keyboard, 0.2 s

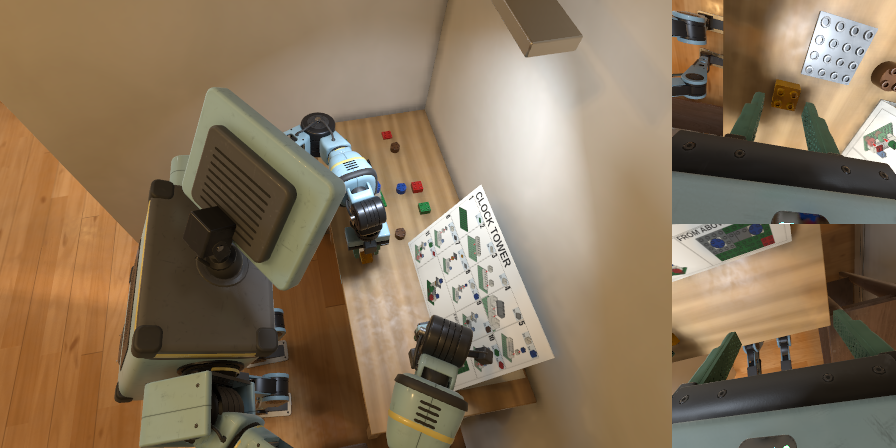R 164 912 176, 0 100 0, 13 0 -99, 110. L 57 1070 519, 1 100 -1, 98 -1 19, 46. Base. Camera 1116, -2 87 50, 100 3 0

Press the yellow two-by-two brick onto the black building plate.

L> f4
